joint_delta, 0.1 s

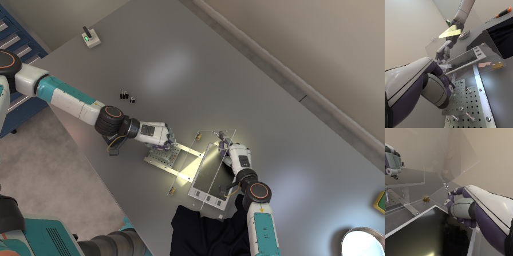R joints 73 39 -106 82 -8 18 107, 544 -25 41, -10 57 -82, 70 62 35, 0, tips 33 78 94, 29 112 115, 5 29 74, -8 26 69, -19 29 65. L joints 67 65 -101 126 17 -19 57, 409 100 70, 17 -30 -94, -66 67 -33, 0, tips 21 -44 80, 20 -40 115, 6 -36 87, -9 -31 78, -20 -32 71. Torso joints 495. Camera 362 -181 886, 18 32 -93, 76 -64 -8

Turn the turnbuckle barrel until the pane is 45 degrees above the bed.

R502520498524498495497500t501500500i500499501m500500500r500500500l501500500 L487497503491488500504500t500500500i498494503m501500500r500500500l500500501
